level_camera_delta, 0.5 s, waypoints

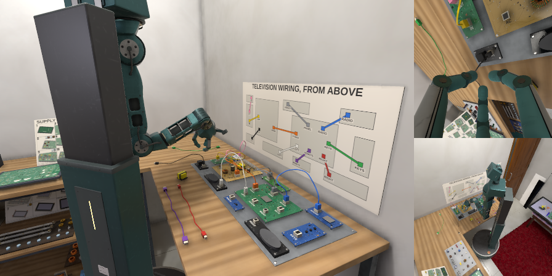R -38 354 1062, -19 87 46, -58 28 -76, 23, tips 0 -20 152, 17 10 152, -17 10 152. Base. Camera 1294, -1 28 96, 100 5 0

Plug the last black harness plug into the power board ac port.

R418485537526438494501t500500500i500500500m499500500 B500500500
